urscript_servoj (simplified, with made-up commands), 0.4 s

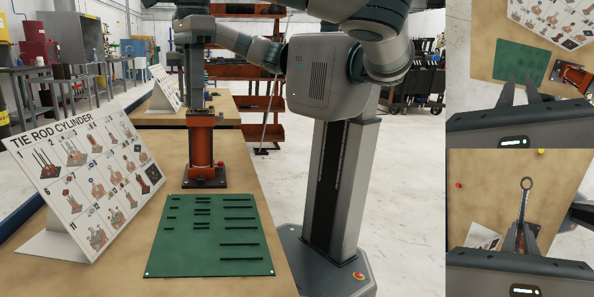R joints 122 49 -111 120 -71 83 -1, 503 -248 248, 0 0 -100, -92 38 0, 17. L joints 107 29 -89 78 -78 102 -138, 683 183 319, 0 0 -100, -15 -99 0, 25. Torso joints 637. Base. Camera 962 745 430, -50 -80 -33, -85 53 1
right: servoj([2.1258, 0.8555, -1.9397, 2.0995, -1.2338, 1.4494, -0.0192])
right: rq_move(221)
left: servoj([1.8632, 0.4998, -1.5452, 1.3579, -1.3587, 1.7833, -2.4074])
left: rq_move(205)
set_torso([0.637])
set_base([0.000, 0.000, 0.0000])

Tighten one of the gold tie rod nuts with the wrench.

right: servoj([2.1224, 0.8362, -1.9341, 2.0968, -1.2301, 1.4440, -0.0039])
right: rq_move(255)
set_base([0.000, 0.000, 0.0001])
